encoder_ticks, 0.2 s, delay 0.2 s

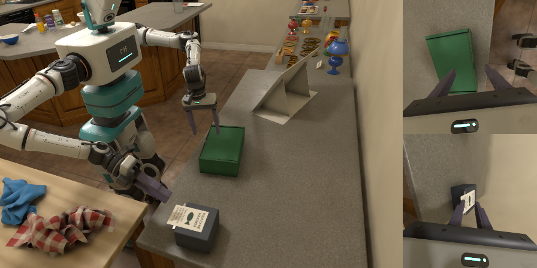R joints 79 90 -115 120 -15 -33 22, 510 -429 123, 88 -4 -47, 46 -15 88, 31. L joints 89 -3 -94 67 83 -84 -13, 518 -63 128, 14 1 -99, -98 -12 -14, 90. Torso joints 391. Base. Camera 859 -911 781, -32 74 -59, 93 35 -7
2946,3076,739,3414,1876,1675,2294,31,3056,2017,976,2808,2987,1096,1904,90,391,0,0,2048

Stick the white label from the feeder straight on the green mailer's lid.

2912,3108,694,3345,1448,1716,2569,31,3056,2017,976,2808,2986,1096,1904,90,391,0,0,2048
